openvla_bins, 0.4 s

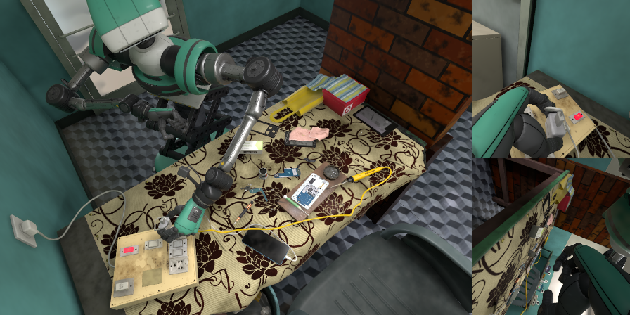R -215 -80 1072, 50 84 -19, 85 -45 28, 20, tips 17 22 107, 17 72 108, 6 44 74, -10 40 66, -21 40 59. L -210 203 850, -72 33 61, 11 -82 57, 32, tips 12 -20 124, 25 -67 126, 10 -68 126, -10 -43 56, -22 -41 51. Camera 937, -7 -58 -81

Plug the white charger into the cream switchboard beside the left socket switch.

128 128 128 128 128 128 53 128 128 128 128 128 128 128 128 128 128 128 128 128 128 128 151 181 102 124 100 88 45 128 128 128 128 128 128 128 128 128 128 128 128 128 128 128
